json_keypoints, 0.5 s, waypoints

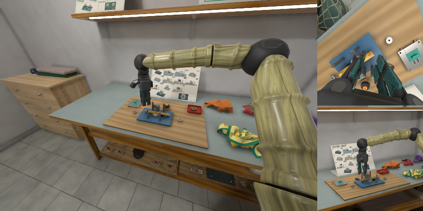R 728 1 126, -1 0 -100, 96 26 -1, 30. Base. Head -7 32. Camera 139 -11 466, 84 -10 -54, -12 -99 0
{"arm": {"points": [729.6, 1.0, 246.3, 703.9, -6.0, 126.7, 752.0, 7.1, 126.0]}, "base": [0.0, 0.0, 0.000], "head": [-0.123, 0.566]}

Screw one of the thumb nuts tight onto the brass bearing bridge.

{"arm": {"points": [762.5, 77.2, 219.8, 750.3, 53.3, 99.9, 772.9, 101.2, 99.7]}, "base": [-0.1, 0.0, -0.001]}
